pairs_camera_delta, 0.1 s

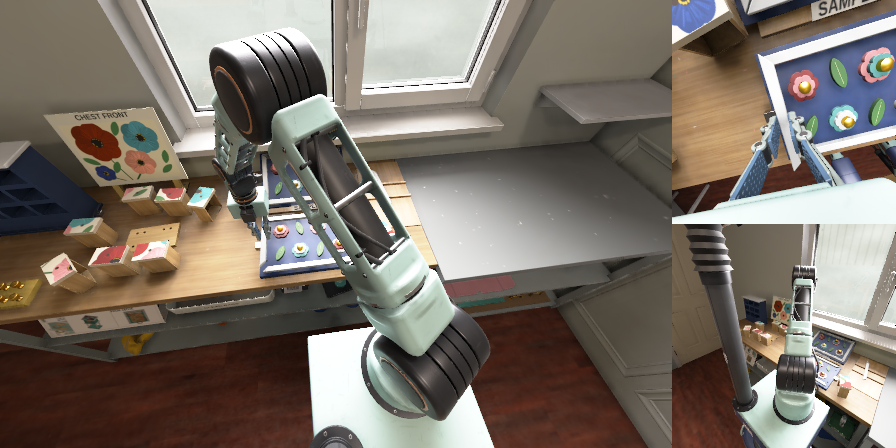R -236 32 793, 1 59 81, 99 -11 7, 17. Base. Head -8 54. Camera 740, 0 -59 -81

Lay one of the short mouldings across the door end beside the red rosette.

position x=-1 y=+10 z=+13 rotation rx=+0.1 ry=-0.3 rz=+0.2 grip=-8 | base forward=+0 left=+0 turn_left=+0.0
